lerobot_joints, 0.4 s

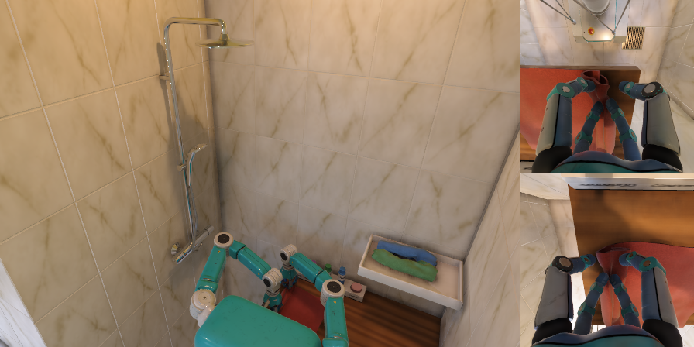R joints 98 5 -71 55 -92 92 23, 489 83 42, 1 -1 -100, -70 -71 0, 32, tips 0 -31 123, 31 0 124, 0 14 126, -6 0 123. L joints 96 43 -78 128 -86 81 -120, 310 79 42, 0 -3 -100, -70 71 -2, 34, tips 0 31 123, 31 0 123, 0 -17 126, -6 0 123. Torso joints 333. Base. Camera -615 -357 1357, 77 42 -49, 47 -88 0
{"right_j1.pos": 98.1, "right_j2.pos": 5.2, "right_j3.pos": -70.5, "right_j4.pos": 54.7, "right_j5.pos": -91.8, "right_j6.pos": 91.6, "right_j7.pos": 23.2, "right_grip.pos": 25, "right_thumb_x.pos": 0.0, "right_thumb_y.pos": -31.1, "right_thumb_z.pos": 123.4, "right_index_x.pos": 31.0, "right_index_y.pos": 0.0, "right_index_z.pos": 123.9, "right_middle_x.pos": 0.0, "right_middle_y.pos": 13.9, "right_middle_z.pos": 125.7, "right_ring_x.pos": -6.2, "right_ring_y.pos": 0.0, "right_ring_z.pos": 122.7, "left_j1.pos": 96.1, "left_j2.pos": 42.7, "left_j3.pos": -78.5, "left_j4.pos": 128.1, "left_j5.pos": -85.8, "left_j6.pos": 80.5, "left_j7.pos": -120.4, "left_grip.pos": 27, "left_thumb_x.pos": 0.0, "left_thumb_y.pos": 30.8, "left_thumb_z.pos": 122.8, "left_index_x.pos": 31.5, "left_index_y.pos": 0.0, "left_index_z.pos": 122.9, "left_middle_x.pos": 0.0, "left_middle_y.pos": -17.0, "left_middle_z.pos": 126.1, "left_ring_x.pos": -6.1, "left_ring_y.pos": 0.0, "left_ring_z.pos": 122.7, "t1.pos": 332.5, "forward.pos": 0.0, "left.pos": 0.0, "turn_left.pos": 0.0}

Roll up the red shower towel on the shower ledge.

{"right_j1.pos": 93.2, "right_j2.pos": 15.6, "right_j3.pos": -67.1, "right_j4.pos": 69.4, "right_j5.pos": -91.4, "right_j6.pos": 86.6, "right_j7.pos": 26.3, "right_grip.pos": 13, "right_thumb_x.pos": 0.0, "right_thumb_y.pos": -31.1, "right_thumb_z.pos": 123.4, "right_index_x.pos": 31.5, "right_index_y.pos": 0.0, "right_index_z.pos": 123.2, "right_middle_x.pos": 0.0, "right_middle_y.pos": 8.1, "right_middle_z.pos": 123.6, "right_ring_x.pos": -5.4, "right_ring_y.pos": 0.0, "right_ring_z.pos": 122.3, "left_j1.pos": 101.5, "left_j2.pos": 33.0, "left_j3.pos": -80.1, "left_j4.pos": 120.0, "left_j5.pos": -80.9, "left_j6.pos": 87.5, "left_j7.pos": -118.8, "left_grip.pos": 16, "left_thumb_x.pos": 0.0, "left_thumb_y.pos": 31.0, "left_thumb_z.pos": 122.8, "left_index_x.pos": 30.9, "left_index_y.pos": 0.0, "left_index_z.pos": 123.0, "left_middle_x.pos": 0.0, "left_middle_y.pos": -10.1, "left_middle_z.pos": 123.5, "left_ring_x.pos": -5.5, "left_ring_y.pos": 0.0, "left_ring_z.pos": 121.7, "t1.pos": 332.5, "forward.pos": 0.0, "left.pos": 0.0, "turn_left.pos": 0.0}
